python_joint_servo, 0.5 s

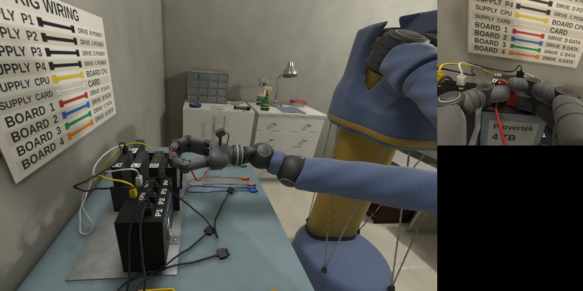R joints 66 4 117 118 -29 -28 33, 284 -989 975, -2 -100 -2, -100 2 9, 0, tips 0 -12 157, 15 5 158, -15 16 161. Torso joints 685. Base. Camera 787 -902 1231, -91 9 -41, 7 100 7
arm.servo_j([1.147, 0.066, 2.047, 2.064, -0.514, -0.491, 0.570])
arm.gripper.move(0.000)
arm.move_thumb(0.000, -0.012, 0.157)
arm.move_index(0.015, 0.005, 0.158)
arm.move_middle(-0.015, 0.016, 0.161)
torso.move(0.685)
base.move(0.000, 0.000, 0.000)

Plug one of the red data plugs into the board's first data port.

arm.servo_j([1.141, 0.067, 2.051, 2.053, -0.517, -0.484, 0.574])
arm.move_thumb(0.000, 0.004, 0.147)
arm.move_index(0.015, -0.007, 0.151)
arm.move_middle(-0.015, -0.001, 0.152)
